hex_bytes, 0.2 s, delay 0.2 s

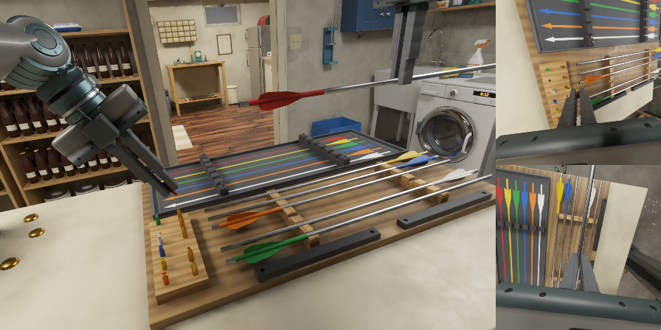R 279 88 538, 0 100 0, 35 0 -94, 8. L -158 224 424, 46 87 17, 81 -49 31, 7. Base. Camera 373, -3 42 91, 100 7 0

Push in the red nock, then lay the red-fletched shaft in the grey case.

800800800800800800FFF7619CE7844797F77FEFFF800800800
